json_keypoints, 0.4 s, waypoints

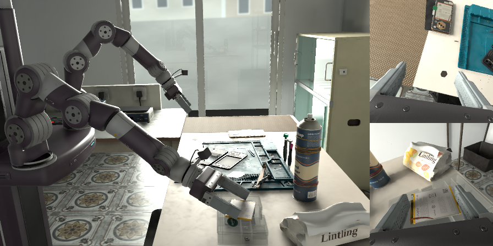R 680 -350 57, 87 -29 -40, -32 -95 0, 88. L 504 366 138, 58 4 -81, 8 -100 1, 94. Camera 616 -1124 496, -8 96 -28, 100 7 -4
{"right": {"points": [576.1, -314.9, 105.5, 697.3, -298.8, 57.2, 663.2, -400.8, 57.1]}, "left": {"points": [434.1, 360.7, 235.6, 508.7, 309.0, 138.7, 499.3, 422.6, 137.9]}}

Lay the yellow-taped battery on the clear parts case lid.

{"right": {"points": [575.7, -314.7, 102.1, 696.5, -299.8, 53.8, 663.1, -399.3, 53.7]}, "left": {"points": [433.7, 361.1, 235.5, 508.4, 309.3, 138.7, 499.0, 422.9, 137.8]}}
